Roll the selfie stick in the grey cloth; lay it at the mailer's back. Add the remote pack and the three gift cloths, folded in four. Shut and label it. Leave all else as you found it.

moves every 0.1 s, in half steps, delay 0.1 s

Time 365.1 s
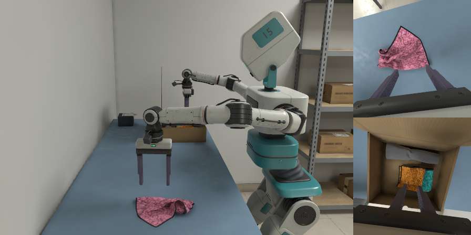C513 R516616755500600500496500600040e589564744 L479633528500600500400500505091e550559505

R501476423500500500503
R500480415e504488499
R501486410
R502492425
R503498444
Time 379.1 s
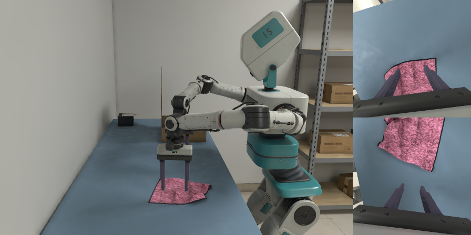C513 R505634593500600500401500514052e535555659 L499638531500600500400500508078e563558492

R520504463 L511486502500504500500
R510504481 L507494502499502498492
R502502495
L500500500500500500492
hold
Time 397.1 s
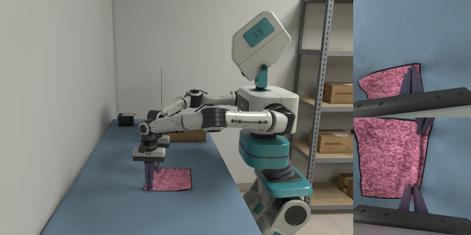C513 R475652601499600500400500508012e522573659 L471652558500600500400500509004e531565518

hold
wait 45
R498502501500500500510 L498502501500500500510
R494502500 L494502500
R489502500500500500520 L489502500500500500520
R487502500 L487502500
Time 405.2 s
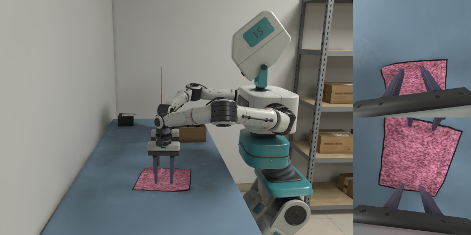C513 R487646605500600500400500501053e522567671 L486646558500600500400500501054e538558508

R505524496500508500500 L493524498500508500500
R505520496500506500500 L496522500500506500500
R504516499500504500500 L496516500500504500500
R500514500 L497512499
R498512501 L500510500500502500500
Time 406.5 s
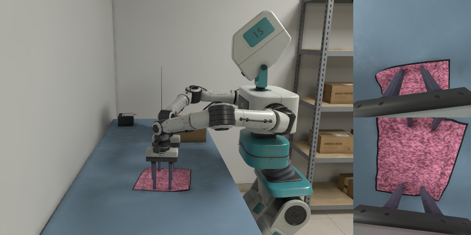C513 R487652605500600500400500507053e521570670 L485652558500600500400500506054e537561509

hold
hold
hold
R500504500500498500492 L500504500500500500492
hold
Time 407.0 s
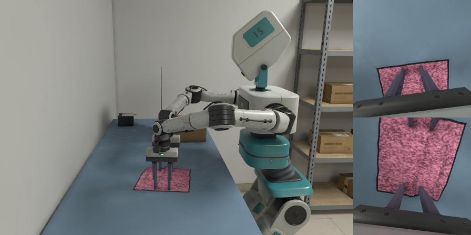C513 R487652605500600500400500507038e521570670 L485652558500600500400500506039e536561509

hold
hold
R500504500500500500493 L500504500500500500492
hold
hold
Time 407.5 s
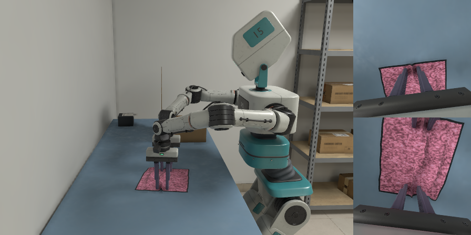C513 R487652604499600500400499506030e521569670 L485652558500600500400500506031e536561509

hold
R500504500499500498493 L500504500502500499493
hold
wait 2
R500504500500500500493 L500504500500500500493
hold
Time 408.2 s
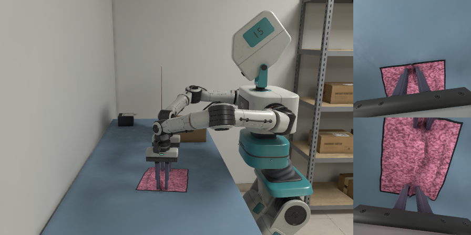C513 R487652604500600500400500506017e521570670 L485652558500600500400500506017e537561509

hold
hold
R500504500500500500493 L500504500500500500493
hold
hold
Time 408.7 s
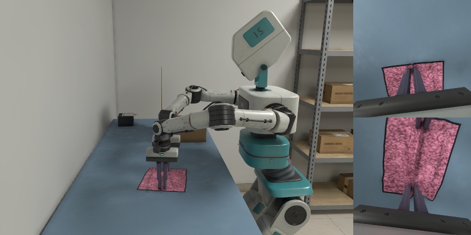C513 R487652604499600500400499506010e521570670 L485652558500600500400500506010e537561509

hold
R501504502499500498496 L500504500500500500496
hold
R500504500502500499497 L500504500499500498497
hold
R501504502500500500500
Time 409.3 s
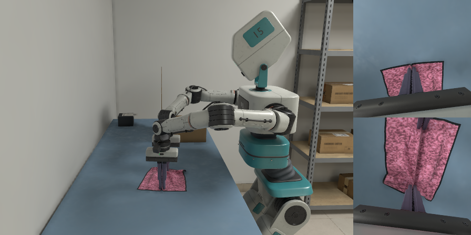C513 R487652604500600500400500506002e521570669 L484652558500600500400500506002e536561509

hold
L502502499
R500502500
R501498502 L499498498
R501496502 L499494498
R500494500 L500494500
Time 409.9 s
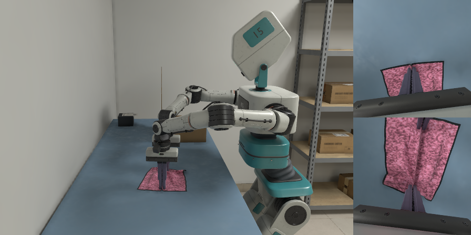C513 R487652604500600500400500506002e521569670 L485652558500600500400500506002e536561509

hold
hold
L499500498
hold
R498496501 L499494498
R498486501 L500486500
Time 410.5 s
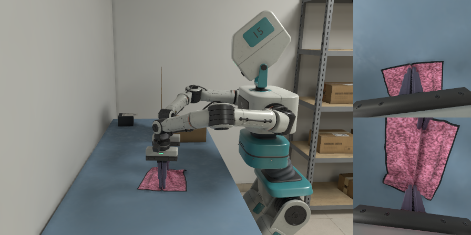C513 R487651604500600500400500506002e521569670 L484651558500600500400500506002e537561509

R498474501 L497474499
R496464501 L496464500
R494456502 L493458498
R492456501 L493456498
R490456502 L491456499
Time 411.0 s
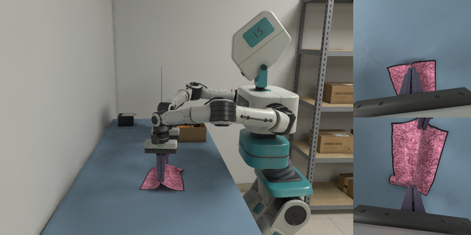C513 R486641604500600500400500506002e522564670 L483641558500600500400500506002e538557509

R488454502 L489456498
R485454501 L487454499500498500500
R482454502 L481452501
R477456502500498500500 L479456501
R475458503 L480460499
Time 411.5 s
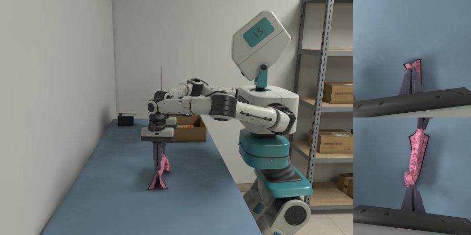C513 R481628605500600499400500505002e523559668 L479628558500600500400500505002e537553511

R475462503502498499500 L478460499498498501500
R473464501503498501500 L477464500
R475472501501498502500 L480472499500496500500
R484484502 L487484499
R498500501500498500500 L500500500
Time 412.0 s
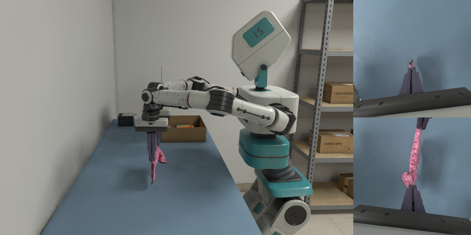C513 R475619605500600500400500504002e524557662 L474619558500600501400500503002e536550516

R515518501 L515520501
R527530503 L525530499
R530528502501500502500 L532528499499500503500e514500476
R530522502 L532522499e517494477
R535518502501500502500 L534520500
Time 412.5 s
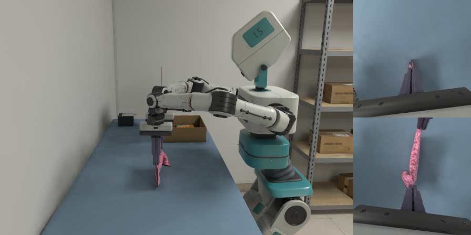C513 R482625605499600500400499503002e523558668 L480625558499600500400499503002e539550511

R537518501501500502500e502492523 L536518500501500502500
R537516501501500504500 L538516499501500504500
R537514501500500504500 L538514499500500504500
R537514501500500504500 L536514500500500504500
R536514504501500504500 L536512500500500504500
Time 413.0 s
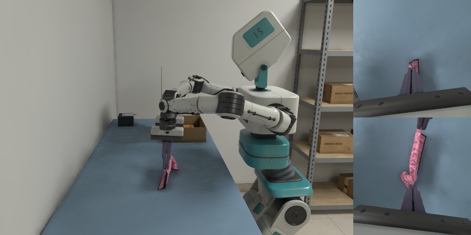C513 R492630605495600500400495503002e524556675 L490630558495600500400495503002e544550503

R535514502501500504500 L536514500500500504500
R534518500500500504500 L534518500500498504500
R532522501500500504500 L532522501500498504500
R530524502501500504500 L532524499500500504500
R530526502501500504500 L530526500500500504500
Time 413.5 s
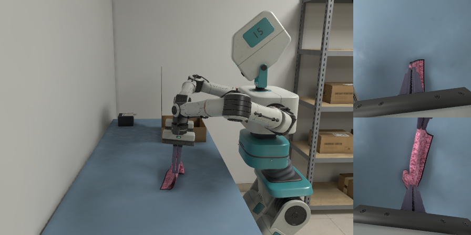C513 R501635605491600500401491503002e524556678 L500635559490600500401490503002e548551498

R529528502501500504500 L527528499501500504500
R527528503500500504500 L527528499501500504500
R526528501500500504500 L527528499500500504500e508502493
R524528502501500504500 L525528499
R522528501501500504500 L521528499499500503500
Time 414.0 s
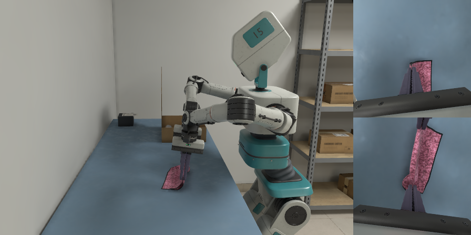C513 R509643605486599500401486503002e524558678 L507643559486599501401486503002e550553495

R519526499501500504500 L518528498500500504500
R517524500 L516524498
R513522501 L515522499
R510518503 L511520500
R507514502e500498494 L504514500
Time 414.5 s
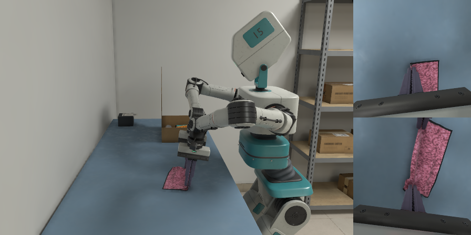C513 R513649605485599500401485503002e523560677 L511649559484599501401484503002e551556494

R503508501e500496496 L504508499
R500504500
hold
hold
L500502500
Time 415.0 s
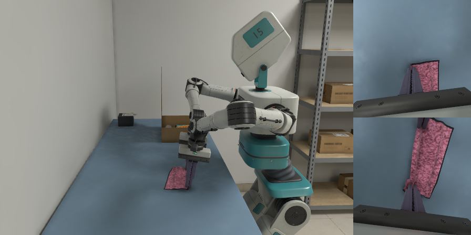C513 R513650605485599500401485503002e523560676 L512650559484599501401484503002e550556494

hold
R498496501 L499496498
R498488501 L497488499499500498500
R496476501501500497500 L496478500499500496500
R497468503500500494500 L496470501499500496500
R495462504500500494500 L496462501500500494500
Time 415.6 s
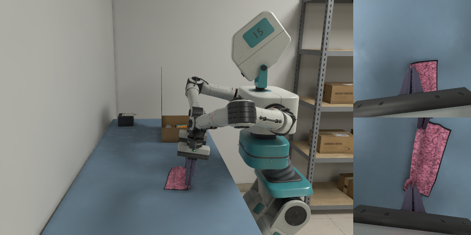C513 R513646605487599500401487503002e524558678 L511646559487599500401487503002e551555494

R498460505500500494500 L497460503500500494500
R500460504500500494500 L499460503500500494500
R498458507500500494500 L500458504500500494500e502476510
R501456508502500493500 L501454508497500492500
R503454514502500493500 L502452510497500492500
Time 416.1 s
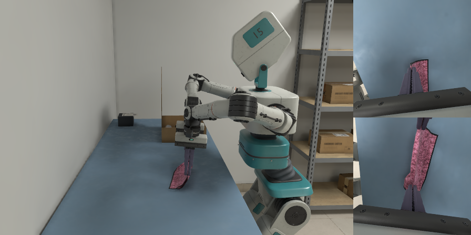C513 R512634607493600500400493503002e525554681 L511634560493600500400493503002e551549496

R504452516502500493500 L503454514500500494500
R504454518501500491500 L504454516499500492500
R505458519500500494500 L502458518499500492500
R504462522500500496500 L504462522
R507466525 L508466523
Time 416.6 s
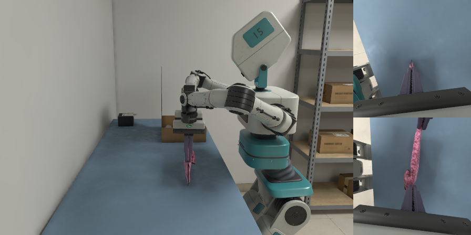C513 R514622612499600500400499503002e527550686 L512622565499600500400499503002e550544501

R512468527 L513468525
R515474529 L514474527
R513482523 L512482521499500498500
R507490514 L509492512
L504498505
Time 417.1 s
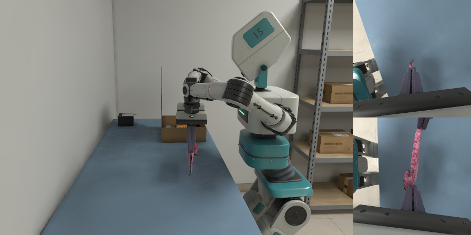C513 R517615618500600500400500503002e530547692 L515615571500600500400500503002e549540504

R501500502
hold
hold
hold
hold
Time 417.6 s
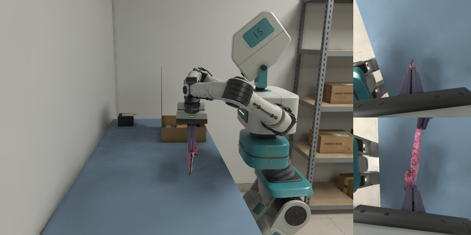C513 R517615618500600500400500503002e530547692 L515615572500600500400500503002e549540505

hold
R503508501 L502508499
R505518502 L504518499
R503526503 L503526497
R501530504e498508505 L500530496
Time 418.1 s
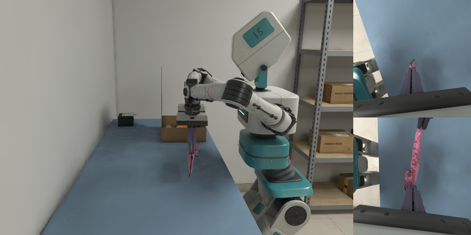C513 R517619618500600500400500503002e530549693 L516619571500600500400500503002e548542504

R494530502e496508500 L493530494
R485528499e493512494 L486528492
R475528496e492514490 L478526491
R471524496 L471524490
R468520495502500499500 L466520489
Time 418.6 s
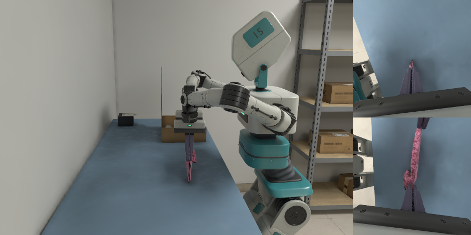C513 R513626617500600500400500503002e528552691 L512626570500600500400500503002e546545504

R466516493501500497500 L466516489499498498500
R464514494 L465514487
R462514495499500498500 L464512488499500498500
R461512493501500497500 L462512489499500496500
R464514494501500497500 L464514488
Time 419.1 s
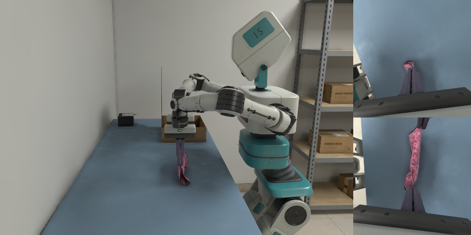C513 R503630615503600500400503503002e525556686 L502630568503600501400503503002e542549507

R466518493501500497500 L465518487497500499500
R468520493501500497500 L465520487497500497500
R468522495500500496500 L465522487499500496500
R468524495 L468524488499500496500
R470526494501500497500 L470524488499500496500
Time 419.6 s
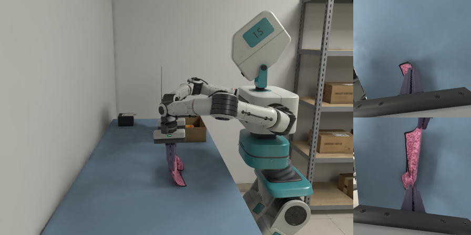C513 R494636612507600499400507503002e523561680 L493636565507600500400507503002e538554510

R470526494501500497500 L470524488
R471526496500500496500 L471526490499500498500
R473526495 L473526491499500496500
R473526497501502497500 L475526490499500496500
R475526496501502497500 L475526490
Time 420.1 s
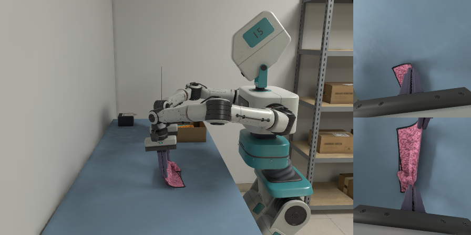C513 R487643610510599499401510503002e522567673 L486643563511599500401511503002e534559515

R477526496501500497500 L477524489499500498500
R480524497501500497500 L479524491499500496500
R485522499501500497500 L483522494
R487520500501500497500 L487520494497500499500
R490516502 L492514495497500499500
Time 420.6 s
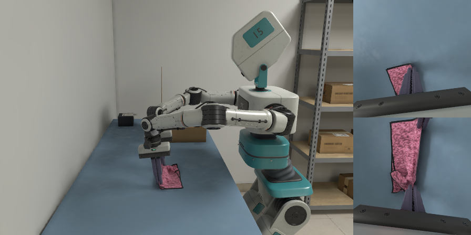C513 R482649609513599499401513503002e521572666 L481649562513599500401513503002e531564519

R492510503 L494510496499500498500
hold
hold
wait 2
R499502503 L497502497
R497504503502500499512 L497504497498500501512
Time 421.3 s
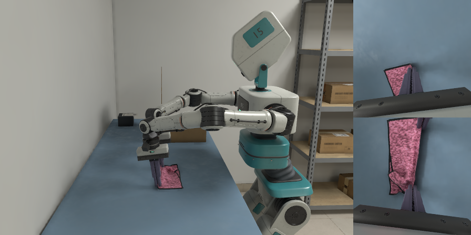C513 R481650608513599499401513503002e521573665 L480650562514599500401514503002e530565520

R496504501
R497502503500500500524 L497500497498498501524
R497500503501500502500
R496498500500500504500 L494498502501500504522
R490498497500500506500 L490498502500502506500
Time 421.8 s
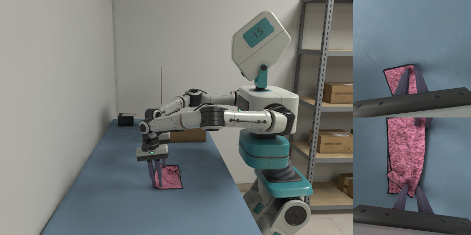C513 R481651609513599500401513503026e521573665 L479651561513599499401513503028e530565520

R485496499501500508500 L485496501499500509500
R483496500501500508500 L484496502499500509500
R484492502499500509500 L483492500501500508500
R485486501499500509500 L483486500502500510500e506484493
R487480500501500508500 L487480500502500510500
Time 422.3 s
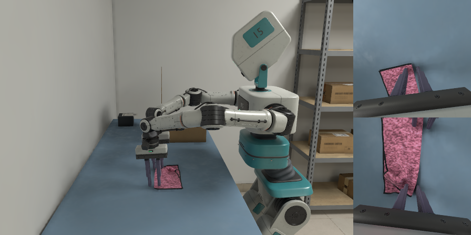C513 R477649609505600500400505503026e521571666 L475649561505600500400505503028e531563519

R494486500500500506500 L494486502
L498496501
hold
hold
R501486497500506500500 L506482493500504500500
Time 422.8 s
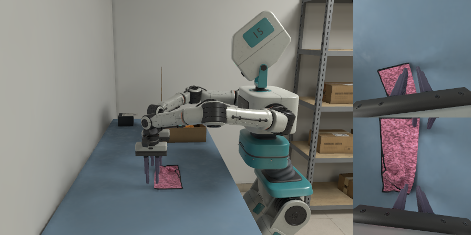C513 R475647609501600500400501503026e521570667 L474647561502600500400502503028e532561518

R505472496500514500497 L512462485499510503500
R510464492501522502500 L519450476499516503500
R511468490501528502500 L526450471501522502500
R513478489501530502500 L531458467500524500500
R515490488500532500500 L532468467500526500500
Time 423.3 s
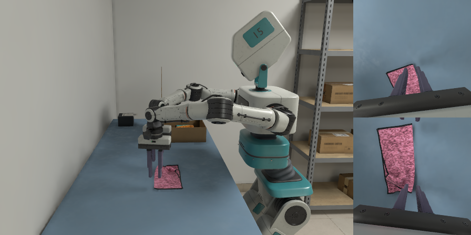C513 R477640607500600500402500522023e522565667 L479636556499600500402499517028e538555509

R515496488500534500500 L534476466500526500500
R514496486500534500497 L534480466499526498500
R516496486500532500500e502488493 L534482464499526498500
R516498486500532500500e504484492 L534484466500526500500
R516498486500534500500e502492493 L534484466500526500500
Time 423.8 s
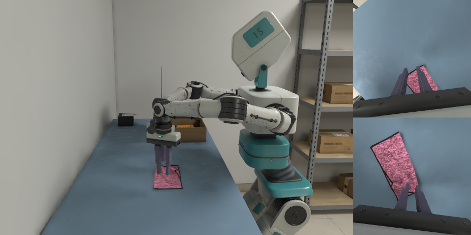C513 R482638603500600500414500551020e522562666 L488630546499600500409500542028e548553498

R519498487500534500500e500496496 L537486467499526498500
R517500487500532500500e500496496 L535486468499526498500
R516500486500532500497e502494493 L533484469499526498500
R516502486500534500500e502494495 L534484470500530500500
R517502487500534500496e502494495 L535484472500532500500
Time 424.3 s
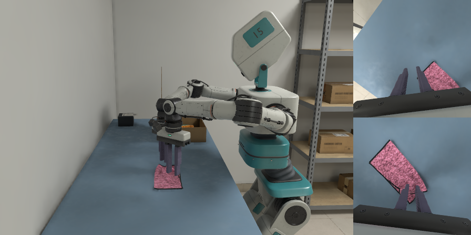C513 R486638599500600500435500576020e523560664 L498625537499600500423500564028e558554489

R515502488500532500500e502494495 L534484470499530498500
R515506488499532498500 L532484471499530498500
R517508487499534498500 L533484473499532498500
R517510487500534500500 L533484475500532500500
R515510488500532500500 L533484475500532500500
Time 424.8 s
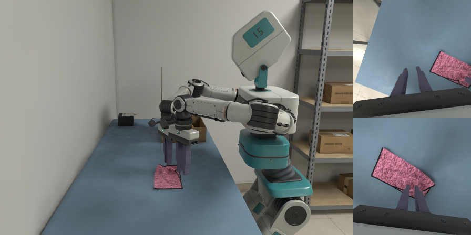C513 R491639596500600500463500593016e523560663 L507621529500600500446500584028e568556482

R516510490500532500497 L531484474499532498500
R517512489500534500497 L532486476499530498500
R515512488500532500500 L532486477499530498500
R512510491500526500500 L525488482500524500500
R509508495500518500500 L517492487502516499500
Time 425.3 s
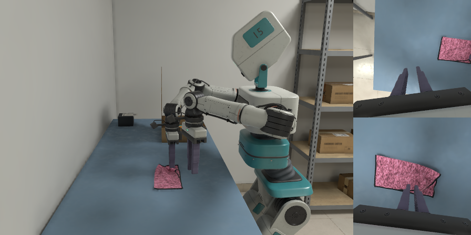C513 R495643593500600500493500600013e523560661 L516616522500600500473500596028e576560477

R505504496 L508496493499508498500
R501502497500502500500
L500500500500500500500
hold
hold
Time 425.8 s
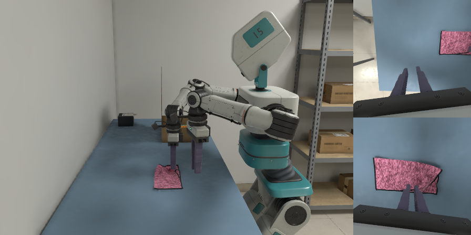C513 R496643592500600500500500600013e523560660 L518616521500600500478500598028e578560477

R504506499
R507514495502500499500
R509522490
R509524490503500501500 L500502500
R506522493503500501500
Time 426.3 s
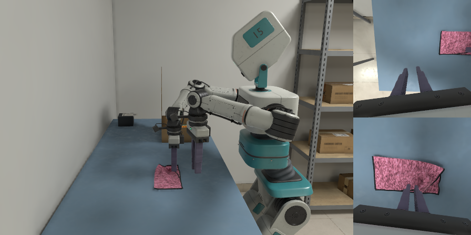C513 R497647591500600501500499600013e523562658 L518616521500600500478500598028e577560477

R505520496503500501500
R502516499
R500514500
R500510500
R500506500500500500509
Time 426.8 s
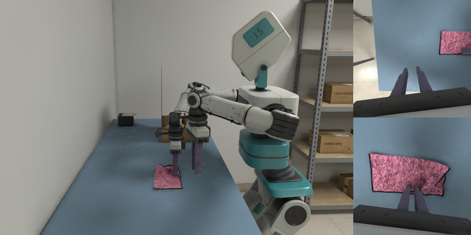C513 R498652590500600503500497600013e523564656 L518616521500600500478500598028e577560477

hold
hold
hold
hold
hold
R500504500502500499508
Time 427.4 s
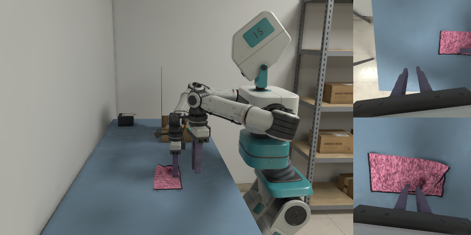C513 R498652590500600503500497600022e523564656 L518616521500600500478500598028e577560477

R500504504
R500504506504500499508
R499504509504500500500
R500504511504500500508
R500504513
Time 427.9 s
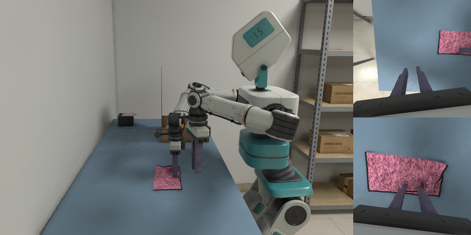C513 R498651591500600505500495600045e523563656 L518616521500600500478500598028e577560477

R500504511500500500508
R499504513
R499504513500500500508
R500504511
R500504511500500500508
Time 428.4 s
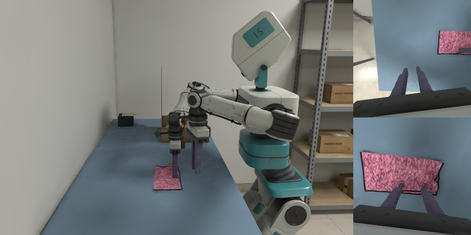C513 R498651594500600504500496600062e523563660 L518616521500600500478500598028e577560477

R500504513
R500504511502500499508
R500504511502500499500
R500504511500500500508
R500504513
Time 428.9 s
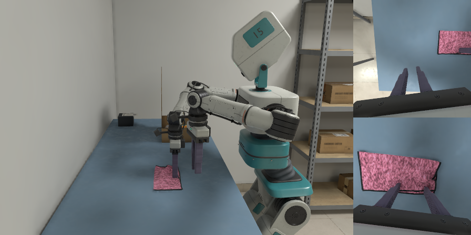C513 R498651596500600503500497600086e523562663 L518616521500600500478500598028e577560477

R500504513
R500504513
R498504511
R499504509
hold
